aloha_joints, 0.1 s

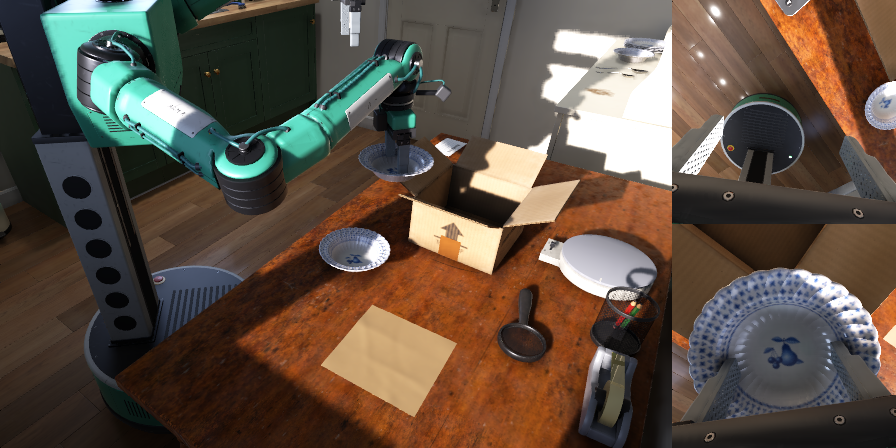R joints 73 51 -61 96 78 -104 40, 627 -334 980, 6 0 -100, 0 -100 0, 85. L joints 115 9 -90 78 -67 99 -110, 577 -47 1174, 0 0 -100, 0 -100 0, 110. Torso joints 595. Camera 357 -1185 1418, 13 82 -56, 99 -16 0
[2.004, 0.156, -1.575, 1.355, -1.166, 1.720, -1.912, 1.00, 1.280, 0.890, -1.066, 1.675, 1.362, -1.811, 0.700, 0.77, 0.595]

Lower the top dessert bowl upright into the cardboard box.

[2.002, 0.157, -1.575, 1.359, -1.166, 1.718, -1.910, 1.00, 1.317, 0.783, -1.090, 1.472, 1.304, -1.788, 0.601, 1.00, 0.596]
